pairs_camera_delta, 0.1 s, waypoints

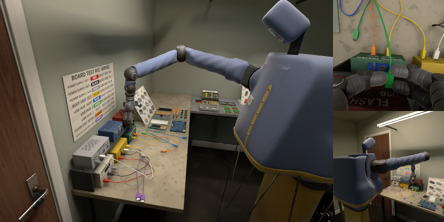R -266 85 1281, -7 92 39, -15 38 -92, 6, tips 0 -14 159, 15 12 161, -15 17 160. Base. Camera 739, 5 -92 -38

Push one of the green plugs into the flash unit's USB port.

position x=-1 y=+0 z=+0 rotation rx=-0.1 ry=+0.3 rz=-0.5 grip=-6 thumb thumb_x=+0 thumb_y=+0 thumb_z=-2 index index_x=+0 index_y=+0 index_z=-3 middle middle_x=+0 middle_y=-3 middle_z=-2 | base forward=+0 left=+0 turn_left=+0.0
